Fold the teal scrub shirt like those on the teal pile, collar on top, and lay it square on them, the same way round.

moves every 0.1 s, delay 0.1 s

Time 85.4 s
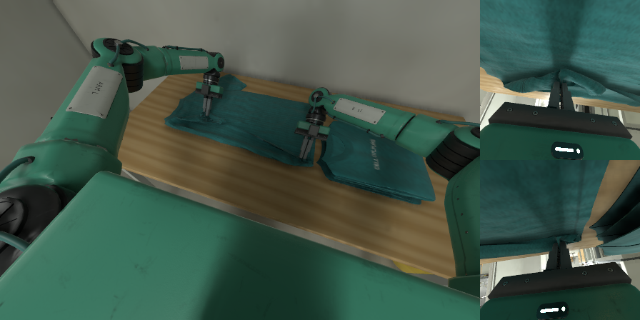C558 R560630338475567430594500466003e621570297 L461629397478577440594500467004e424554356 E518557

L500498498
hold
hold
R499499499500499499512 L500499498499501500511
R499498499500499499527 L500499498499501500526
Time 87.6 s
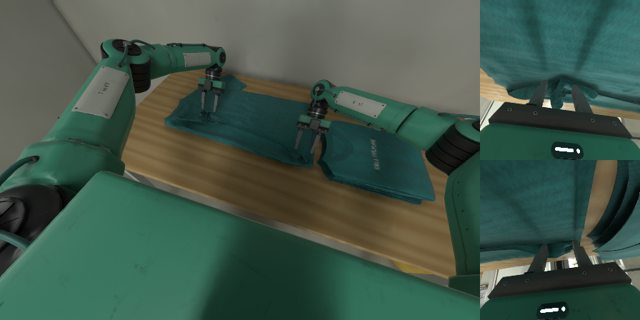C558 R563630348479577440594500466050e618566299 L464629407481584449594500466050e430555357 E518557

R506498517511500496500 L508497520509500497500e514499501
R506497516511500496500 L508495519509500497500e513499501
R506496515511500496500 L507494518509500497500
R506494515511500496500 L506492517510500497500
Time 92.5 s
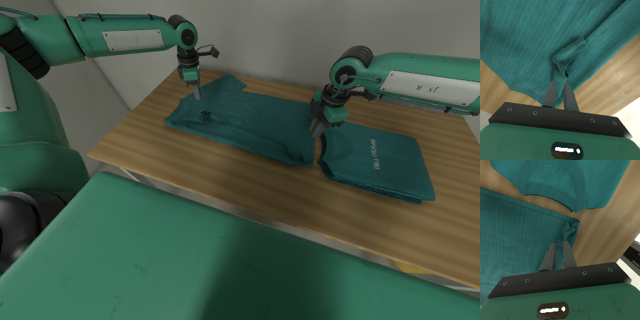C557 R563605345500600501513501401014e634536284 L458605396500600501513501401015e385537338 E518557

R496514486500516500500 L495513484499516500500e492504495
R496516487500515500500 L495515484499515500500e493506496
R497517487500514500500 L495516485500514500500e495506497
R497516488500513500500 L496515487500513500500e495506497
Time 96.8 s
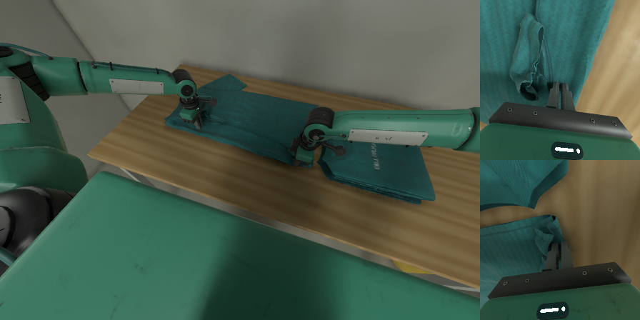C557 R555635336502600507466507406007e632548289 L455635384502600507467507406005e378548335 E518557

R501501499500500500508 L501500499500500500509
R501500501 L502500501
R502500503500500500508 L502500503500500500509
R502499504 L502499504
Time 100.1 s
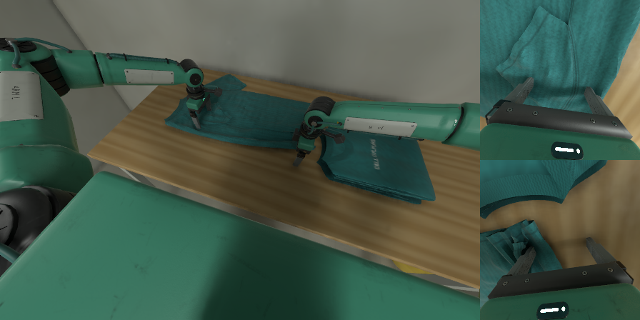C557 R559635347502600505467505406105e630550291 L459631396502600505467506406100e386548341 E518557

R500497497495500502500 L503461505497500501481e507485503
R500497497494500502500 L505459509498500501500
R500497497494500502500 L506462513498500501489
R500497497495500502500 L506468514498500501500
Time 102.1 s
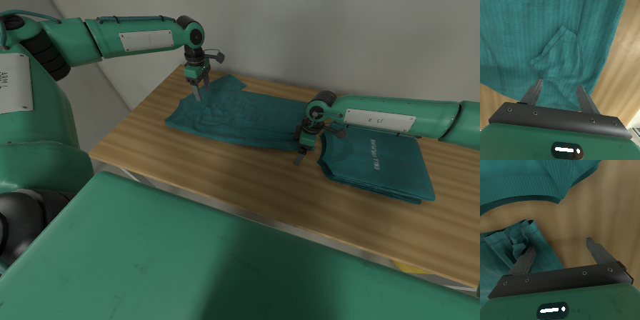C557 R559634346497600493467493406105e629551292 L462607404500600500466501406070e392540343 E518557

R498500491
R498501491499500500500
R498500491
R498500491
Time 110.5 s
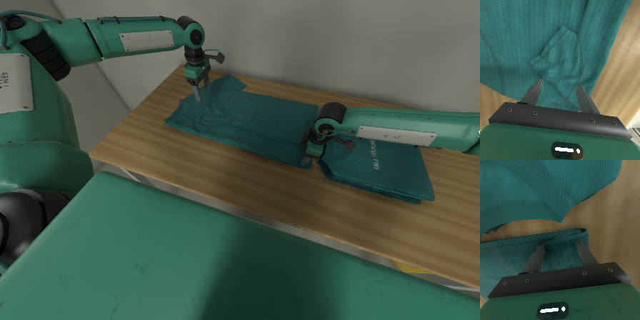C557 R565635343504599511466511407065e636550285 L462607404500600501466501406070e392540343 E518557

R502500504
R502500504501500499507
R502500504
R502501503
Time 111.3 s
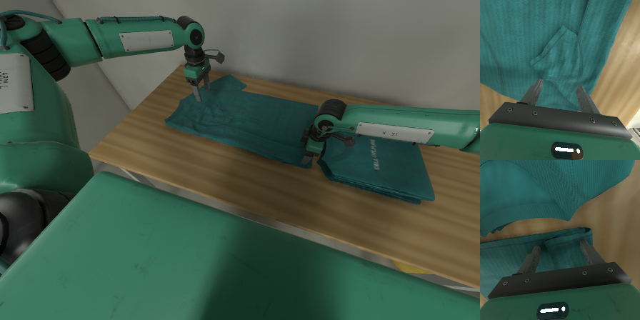C557 R566634346504599511466511407080e635550286 L462607404500600501466501406070e392540343 E518557

R501486501 L483502503499500501494
R500480501499500501496 L477504503
R499478500498500501492 L476506503499500500496
R500477501498500501500 L474509503499500500500
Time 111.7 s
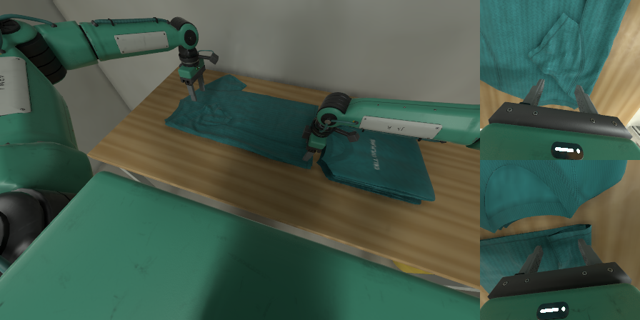C557 R566630346503599510467510406073e635548285 L456608405499600500466499406064e389541342 E518557

R501478502498499501494 L474511503499500501495
R503480505498500501500 L476513502499500501500
R504480508498500501493 L478515500499500500495e494504496
R505481512498500501500 L481517499499500500500e496506498
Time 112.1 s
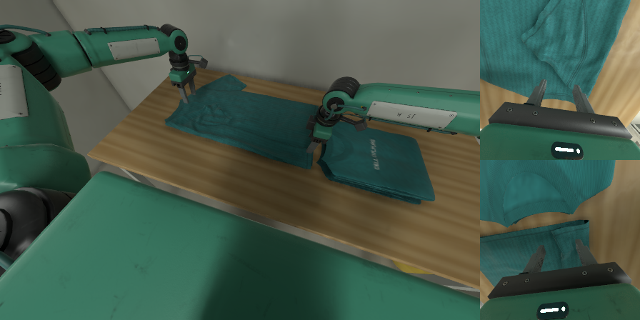C557 R567620348502600506467507406056e635544285 L444614407499600497466497406050e385544339 E518557

R506483515498500501493 L484517498e497507499
R508485520498500501500 L488519497
R509487522498500500495 L491521496500500501500
R509489523498500500500 L493522496
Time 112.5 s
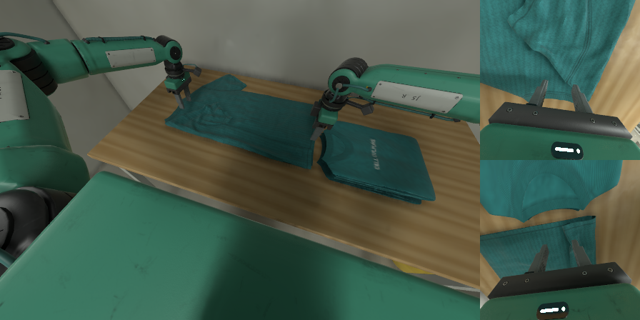C557 R569613354501600504467504406049e634542286 L438621407499600496467496406050e382546337 E518557

R509491522499500500496 L494522496
R508494520499500501500e490500510 L496520496
R507496517e490498509 L498517495
R505497510e493501507 L499509497
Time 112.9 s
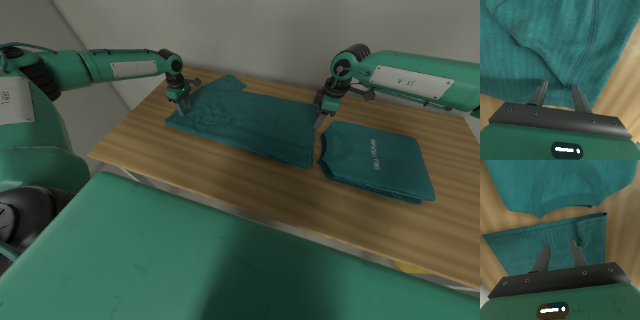C557 R573610364500600501467501406040e630541290 L436631405498600496467496406050e381550337 E518557

Re497502503
L501498499
hold
hold
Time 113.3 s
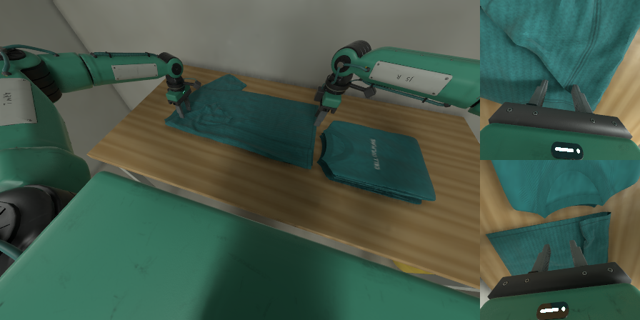C557 R574609367500600501467501406040e629541291 L435633405498600496467496406050e381551337 E518557

L503500499
L505501498
L506501498
L506500498500500499500
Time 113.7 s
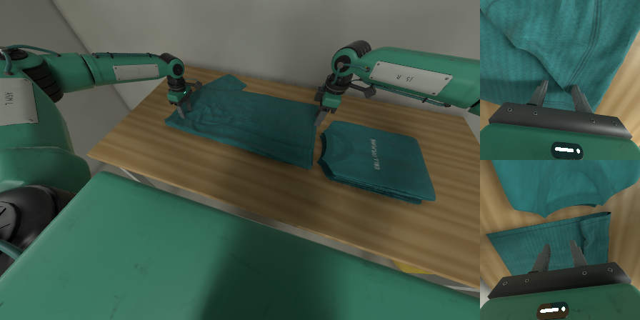C557 R574609367500600501467501406040e629541291 L436634405498600496466496406050e381551337 E518557

L504500498
hold
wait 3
L501500499
L501501499
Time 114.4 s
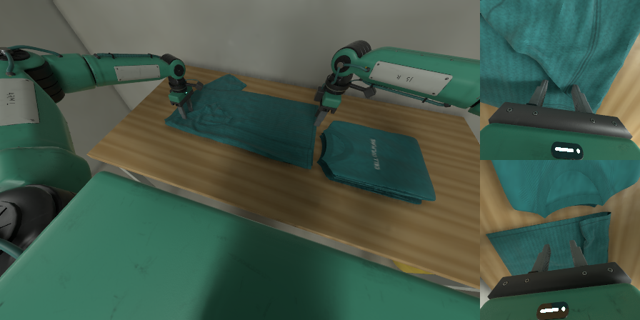C557 R574609367500600501467501406040e629541291 L438634404499600496466496406050e382551338 E518557

L500502499
L500502498
L500502498
hold
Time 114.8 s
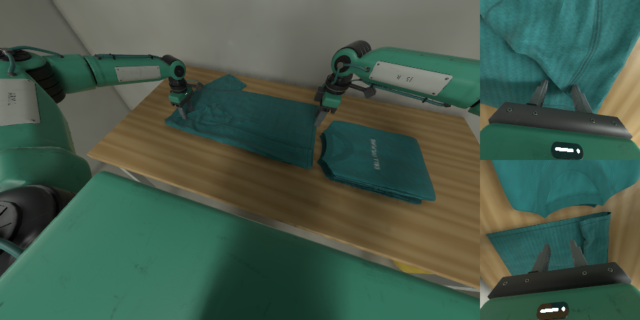C557 R574609367500600501467501406040e629541291 L438635405499600496466496406050e382552338 E518557

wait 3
L500501498500500500506
L500501497
L499502496500500500505
L499501495
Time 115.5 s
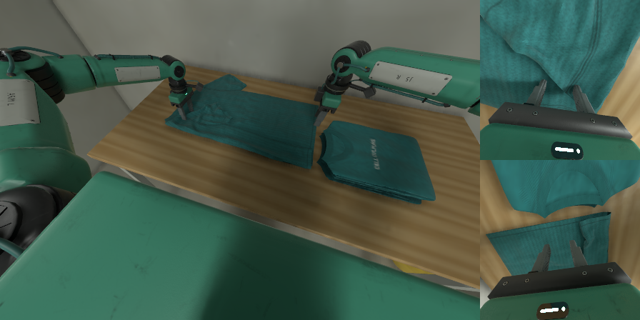C557 R574609367500600501467501406040e629541291 L438635405499600497466497406055e381552338 E518557

L499501494499500501506
L499502494
L499502495500500500505
L498501495
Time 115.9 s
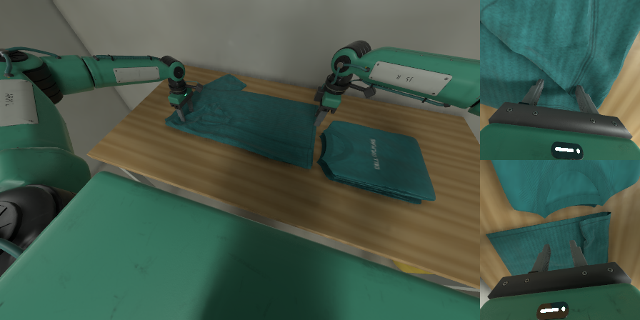C557 R574609367500600501467501406040e629541291 L437635403499600497466497406066e381552337 E518557

L498501495499500500506
L499501495
L499502495499500501505
L499502495
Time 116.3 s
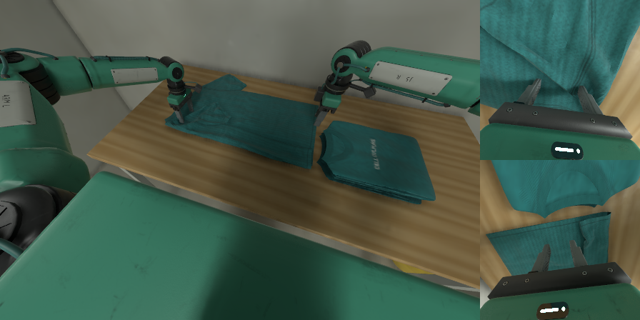C557 R574609367500600501467501406040e629541291 L437635402499600497467497406077e379552336 E518557

L498501495499500500506
L498501494
L498502495499500500505
L499502495
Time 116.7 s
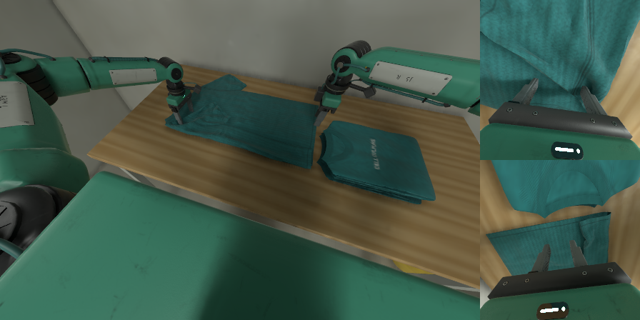C557 R574609367500600501467501406040e629541291 L436635401500600497467497406088e378552335 E518557

L499501495499500501505
L499501494
L499502495499500501506
L498502494
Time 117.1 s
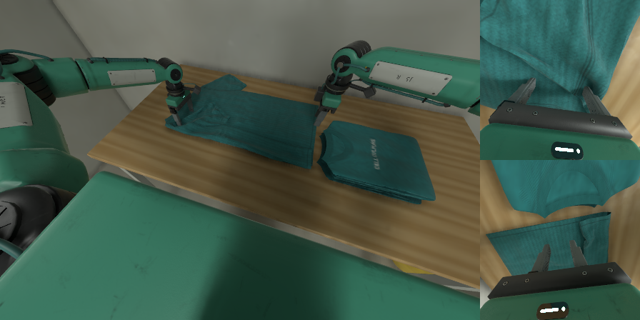C557 R574609367500600501467501406040e629541291 L436635400499600497467497406098e378552334 E518557

hold
hold
L500501497499501500497
L500501497499500500490
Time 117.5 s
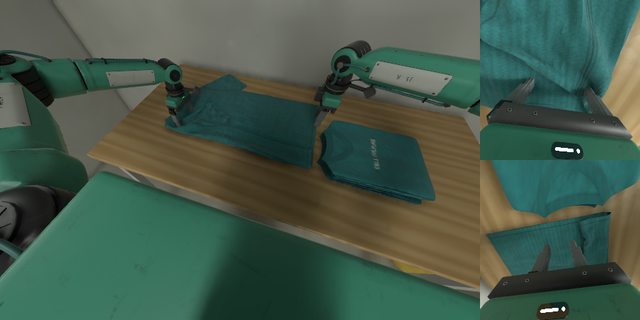C557 R574609367500600501467501406040e629541291 L435635399499600498467497406104e377552334 E518557

hold
L499501497499500501509
hold
L500501498
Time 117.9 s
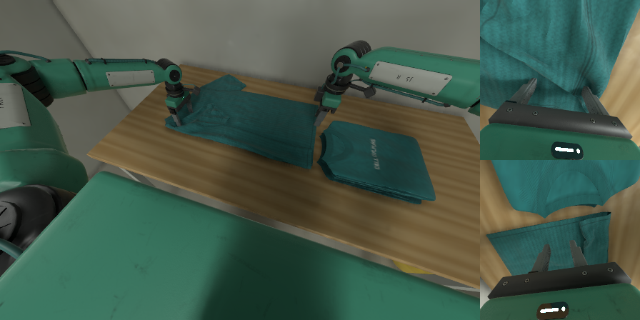C557 R574609367500600501467501406040e629541291 L435635398499600498466497406101e377552334 E518557

L500502499499500500500
hold
hold
hold
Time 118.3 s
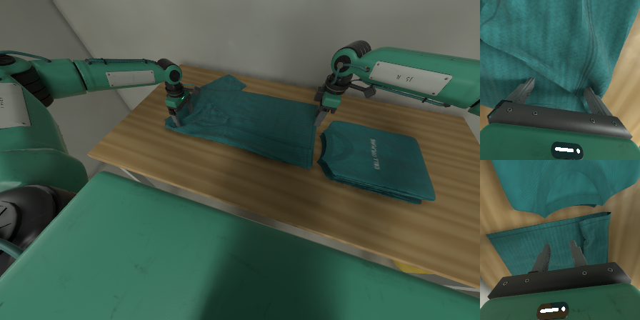C557 R574609367500600501467501406040e629541291 L435635399499600498466497406103e377552334 E518557

R500498500 L500499498
R500492500e498494502 L500494498e504492503
R500483499e499486502 L500485498e504485503
R501475498e499479501 L500475499e503479503
R501474497e499479501 L500473498e502479502
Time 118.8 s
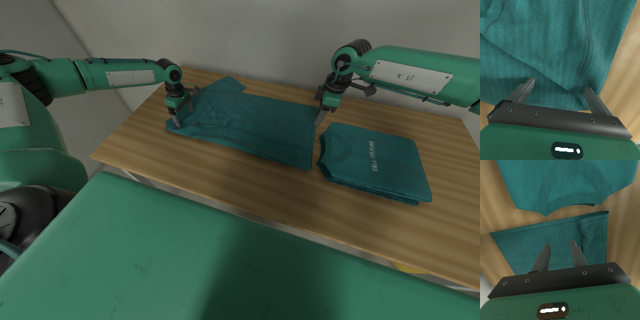C558 R574609367500600501467501406040e628542291 L435635398499600497466497406103e377553333 E518557

R501477498e498481502 L501476498e503480502
R500481499e498484502 L501481499e503483503
R500483500e498485502 L501482499e503484503
R500482499e498485502 L500482499e502483503
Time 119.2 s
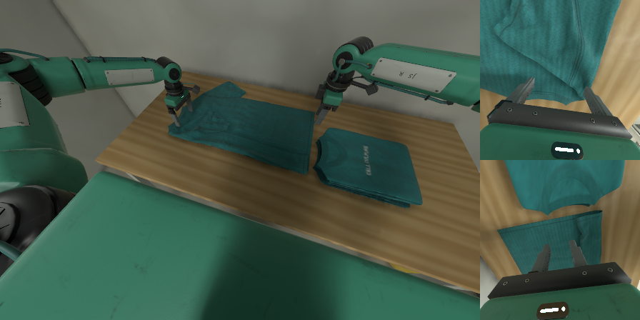C557 R574607367500600501467501406040e629540291 L435634398499600497466497406103e377551333 E518557

R501483498e499485502 L500482499e503484503
R501482498e499483502 L500481499e503482503
R501484499e498482503 L501483499e504480504
R500490499e498489503 L501490498e505487503
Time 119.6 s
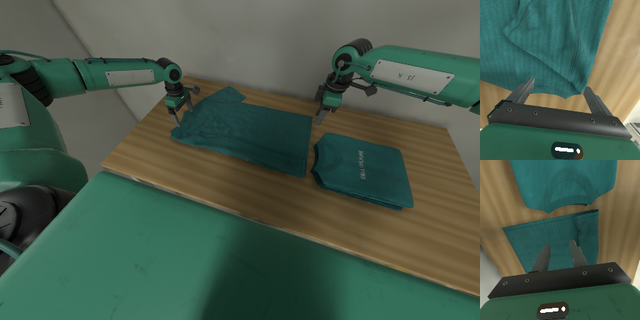C557 R574608367500600501467501406040e629542291 L435635398499600497466496406103e377553333 E518557

hold
hold
hold
hold
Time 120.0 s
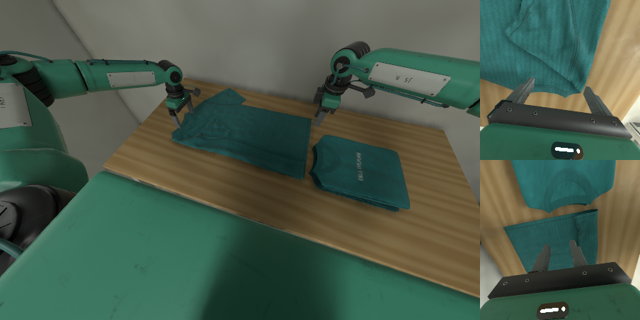C557 R574610367500600501467501406040e629541291 L435636398499600497466496406103e377552333 E518557

hold
B504502500
B512507499
B524514499
B534520498
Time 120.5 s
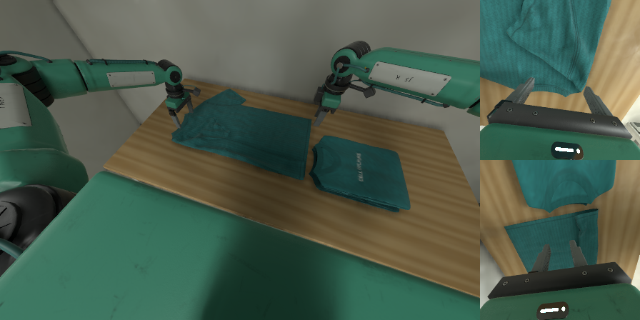C557 R573609368500600501467501406040e628541292 L435636399499600497466497406103e377552335 E518557

L499502503 B543525498
B548528497
B551529497
B551529497
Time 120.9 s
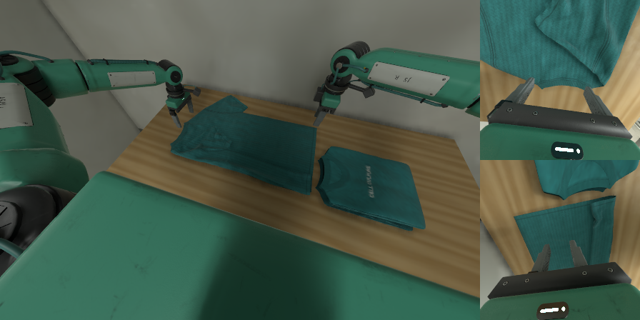C557 R574610367500600501467501406040e628541291 L435636398499600497466496406103e377552334 E518557

B548528498
B543525498
B536521498
B526515499
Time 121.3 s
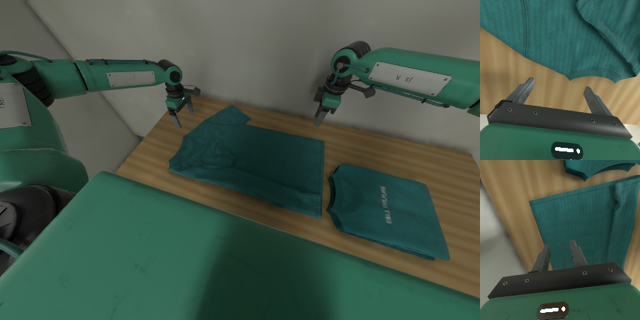C558 R574610367500600501467501406040e628541292 L435636398499600496466496406103e376552335 E518557

B514508499
hold
hold
hold
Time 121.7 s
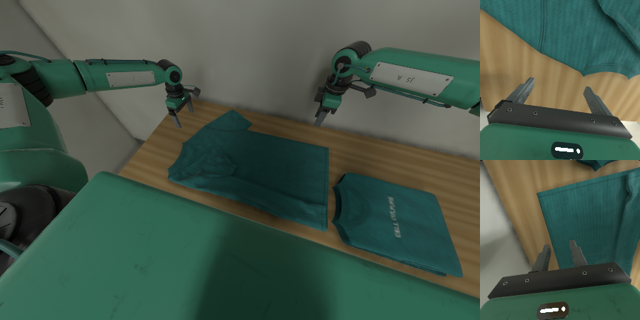C558 R574610366500600501467501406040e629541289 L436636397499600496466496406103e377552332 E518557

hold
hold
hold
hold
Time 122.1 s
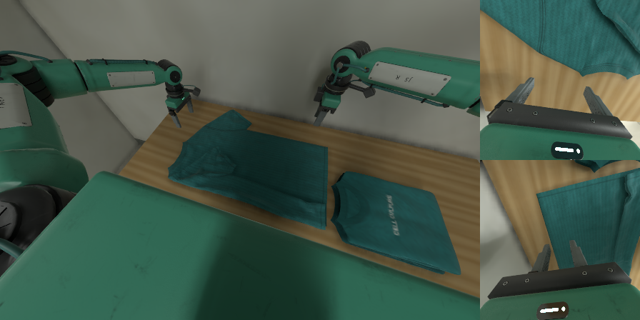C557 R574610367500600501467501406040e629541291 L435636398499600497466496406103e377552333 E518557

hold
hold
hold
R505503499 L508499502500500500496
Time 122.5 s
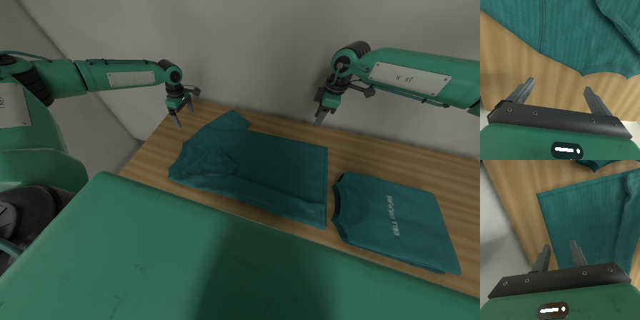C557 R574609367500600501467501406040e629541291 L435636398499600497466497406103e377552334 E518557

R509507499 L515499505500500500490
R513510499 L521499508501500500500
R514511499 L522499509501500500492
R515512499 L523500509
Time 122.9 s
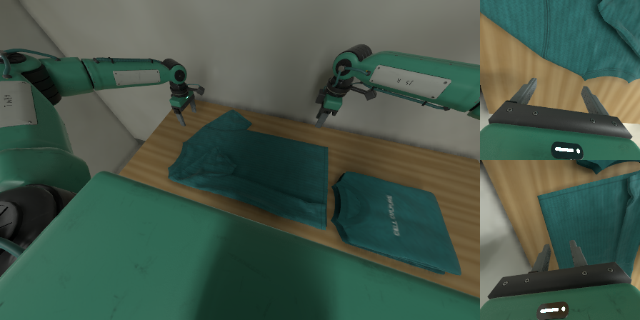C557 R576612367500600501467501406040e630543290 L440636400499600497466497406093e381552337 E518557

R515513499500500500497 L525500510501499500492
R515515499 L527500512
R516517498 L528500513501500500491
R516518498500499500500 L529502513501500500500e528501516
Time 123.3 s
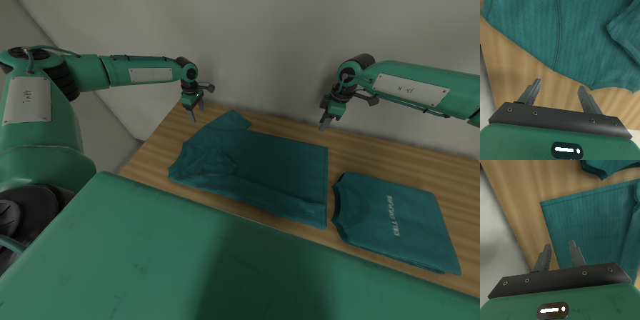C557 R582617367500600501467500406037e632546288 L449637404499600498467498406077e389553343 E518557

R516518499 L530502513501500499491e531501517
R515519499 L530502514501499499500
R515520498 L529503515501499500491
R514519498500500500500 L529503515
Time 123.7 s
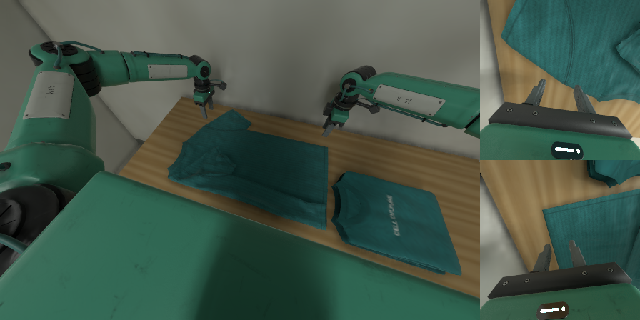C557 R589626367500600500468500405037e634550286 L462638411500600499467499405059e400553349 E518557

R513521498 L529503515501500500497
R512521498 L528505515
R511521498 L526507515501500500496
R510521498 L524511514
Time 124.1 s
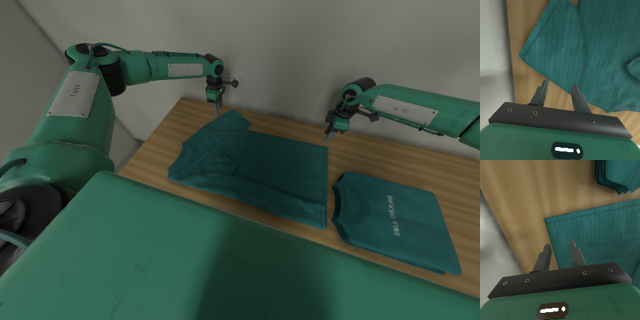C557 R594635367500600500468500405037e635555285 L475640418500600499468499405047e413556354 E518557

R509520498e498510502 L523513513
R508519498e497507503 L522513513
R507518498e497509503 L520514512501500499495
R506517498 L518514510
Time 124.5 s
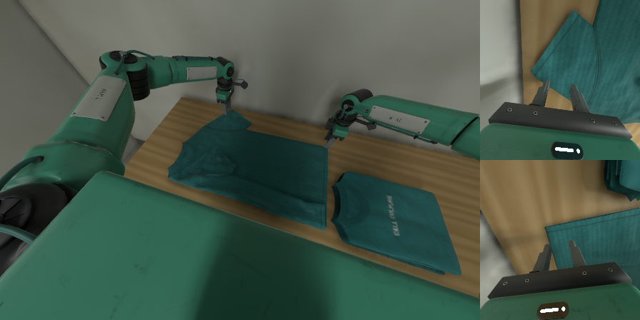C558 R598643367500600500468500405037e635559285 L483645424499600499468499405043e427562357 E518557

R506516498 L516514509
R505513498 L514511509
R504512498 L512510507
R502507498 L507505504
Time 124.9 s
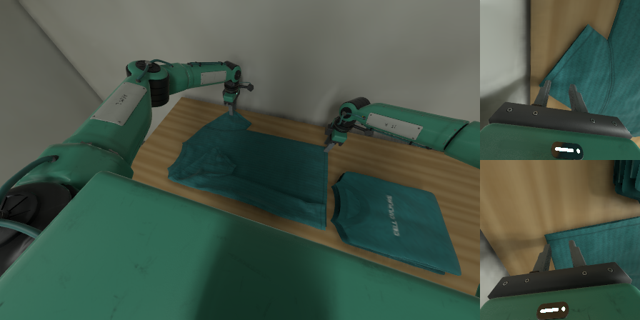C558 R601651366500600500468500405037e635562285 L491651428500600500468500405038e438568357 E518557

hold
hold
hold
hold
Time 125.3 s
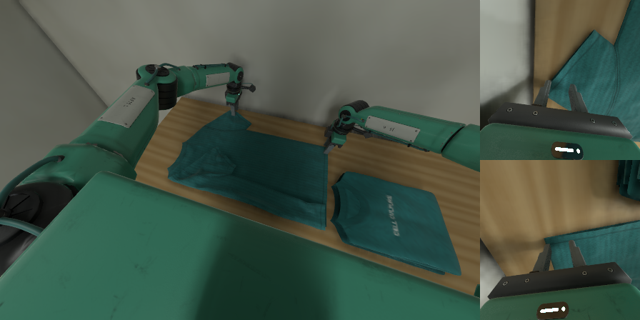C558 R601653366500600500468500405037e635563284 L493653430500600500468500405038e442569357 E518557

hold
R499499500
hold
hold
R499499499
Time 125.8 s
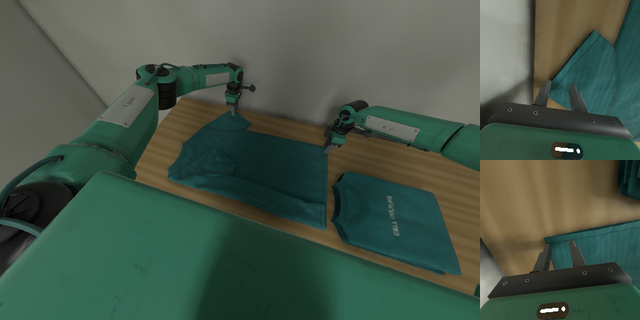C558 R601653366500600500468500405037e635563285 L493653430500600500468500405038e442569357 E518557

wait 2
R500501499 L498502499
R500504500 L496504500
R499507501 L495507501
R499507501 L495507501500500501500
